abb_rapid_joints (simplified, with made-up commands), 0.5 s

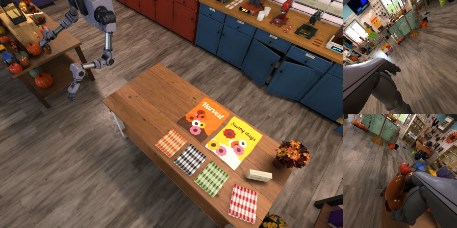R joints -8 46 69 35 -32 24, 383 -669 143, 0 0 -100, 87 -50 0, 43, tips 15 16 124, 23 76 125, 5 74 125, -12 66 121, -32 68 109. L joints 15 2 99 1 -77 0, 555 279 279, 0 0 -100, -100 0 0, 96, tips 15 12 123, 26 -105 124, 5 -106 125, -16 -106 122, -40 -102 103. Torso joints 660. Base. Camera 789 1541 1494, -42 -37 -83, -66 75 0
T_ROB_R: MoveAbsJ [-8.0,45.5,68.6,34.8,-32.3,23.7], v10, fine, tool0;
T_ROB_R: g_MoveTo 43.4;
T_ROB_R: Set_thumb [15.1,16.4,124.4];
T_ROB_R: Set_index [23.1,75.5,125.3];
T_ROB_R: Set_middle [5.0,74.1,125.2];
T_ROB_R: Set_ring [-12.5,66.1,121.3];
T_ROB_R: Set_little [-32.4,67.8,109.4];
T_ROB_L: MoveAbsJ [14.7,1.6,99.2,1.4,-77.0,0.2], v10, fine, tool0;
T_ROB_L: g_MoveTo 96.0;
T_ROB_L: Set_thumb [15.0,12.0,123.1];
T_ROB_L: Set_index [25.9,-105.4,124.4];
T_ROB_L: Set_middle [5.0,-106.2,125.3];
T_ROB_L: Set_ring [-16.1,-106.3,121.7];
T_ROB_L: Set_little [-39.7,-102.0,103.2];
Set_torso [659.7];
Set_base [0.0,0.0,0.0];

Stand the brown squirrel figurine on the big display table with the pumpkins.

T_ROB_R: MoveAbsJ [-7.9,45.6,68.7,34.6,-32.5,23.8], v200, fine, tool0;
T_ROB_R: g_MoveTo 28.5;
T_ROB_R: Set_thumb [19.4,52.5,113.3];
T_ROB_R: Set_index [21.1,52.7,119.2];
T_ROB_R: Set_middle [5.0,61.2,121.3];
T_ROB_R: Set_ring [-12.6,63.9,120.5];
T_ROB_R: Set_little [-32.5,68.3,109.4];
T_ROB_L: MoveAbsJ [14.6,1.6,99.3,1.6,-76.9,0.3], v200, fine, tool0;
Set_base [11.1,-22.3,-5.7];
